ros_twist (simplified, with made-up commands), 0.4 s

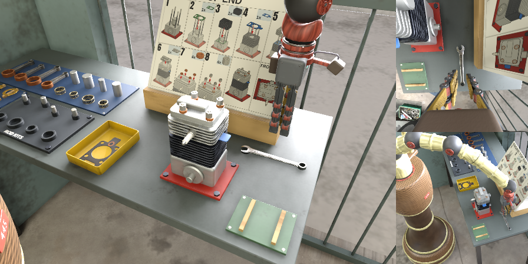R 766 151 117, -1 0 -100, 71 71 0, 24. Camera 403 -329 542, 24 75 -62, 95 -31 -1

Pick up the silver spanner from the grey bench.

twist: {linear: {x: -0.001, y: 0.000, z: -0.088}, angular: {x: 0.00, y: 0.00, z: 0.00}}
gripper: {position: 0.024}
